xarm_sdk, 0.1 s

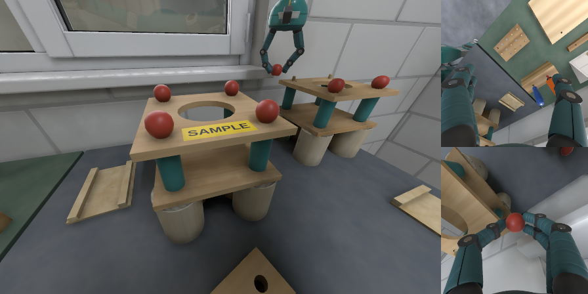R 421 -528 254, 6 -10 -99, 87 50 0, 26, tips 0 -22 145, 12 21 146, -12 21 146. L 428 332 294, 0 0 -100, 94 34 0, 126, tips 0 75 146, 12 -74 147, -12 -74 147. Base. Head -43 34. Camera 172 -60 306, 60 -56 -57, -68 -73 0
right.set_servo_cartesian([420.9, -528.0, 254.1, 179.9, 6.5, 119.7])
right.set_gripper_position(175)
right.move_thumb(0.0, -21.9, 145.2)
right.move_index(11.5, 21.1, 146.2)
right.move_middle(-11.5, 21.1, 146.1)
left.set_servo_cartesian([428.5, 331.8, 293.6, 179.9, 0.2, 110.1])
left.set_gripper_position(850)
left.move_thumb(0.0, 74.9, 145.5)
left.move_index(11.5, -74.3, 146.8)
left.move_middle(-11.5, -74.2, 146.9)
base.move(0.0, 0.0, 0.0)
head.move(-43.1, 34.4)

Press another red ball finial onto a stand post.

right.set_servo_cartesian([402.4, -566.3, 264.6, 180.0, 6.6, 119.7])
right.set_gripper_position(76)
right.move_thumb(0.0, -14.2, 142.5)
right.move_index(11.5, 15.1, 144.2)
right.move_middle(-11.5, 15.4, 144.1)
left.set_servo_cartesian([428.6, 331.8, 293.8, 179.9, 0.1, 110.1])
left.move_thumb(0.0, 75.3, 145.9)
left.move_index(11.5, -73.5, 146.9)
left.move_middle(-11.5, -74.1, 147.0)
head.move(-42.9, 34.4)
